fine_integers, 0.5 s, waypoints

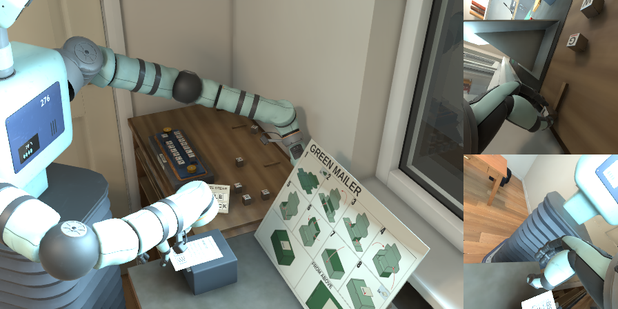R 361 -54 113, -3 -2 -100, -100 6 3, 30, tips 12 18 104, 21 61 106, 5 61 105. L 615 437 36, 30 17 -94, -49 87 0, 17, tips 12 -23 105, 20 -52 106, 5 -53 106. Base. Camera 769 -801 933, -24 80 -55, 96 29 0
36112,-5389,11288,21352,-22595,-128,2998,1228,1814,10434,2051,6082,10559,519,6060,10495,61483,43714,3628,-7057,27119,1250,1695,1228,-2282,10491,2005,-5188,10577,502,-5286,10552,0,0,0

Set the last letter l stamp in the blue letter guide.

36108,-5376,11287,21355,-22598,-147,3046,1239,1821,10434,2059,6019,10563,525,6115,10488,61492,43736,3590,-7057,27121,1256,36,1448,-3982,9944,1909,-4310,10311,503,-4742,10286,-4,-8,-5
